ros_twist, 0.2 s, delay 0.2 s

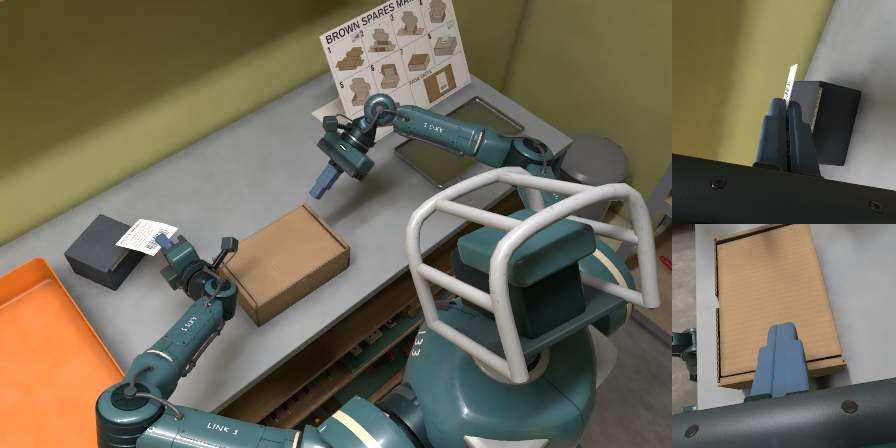R 552 -112 168, 3 76 -65, 100 -3 1, 0. L 659 188 151, 98 -1 -20, -20 -8 -98, 0. Base. Camera -105 413 1131, 46 -41 -79, -65 -76 1

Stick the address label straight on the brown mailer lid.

right_twist: {linear: {x: 0.000, y: 0.000, z: 0.000}, angular: {x: 0.00, y: 0.00, z: 0.00}}
right_gripper: {position: 0.000}
left_twist: {linear: {x: -0.168, y: -0.186, z: -0.021}, angular: {x: 0.00, y: 0.00, z: -0.40}}
left_gripper: {position: 0.000}
cmd_vel: {linear: {x: 0.000, y: 0.000}, angular: {z: 0.00}}
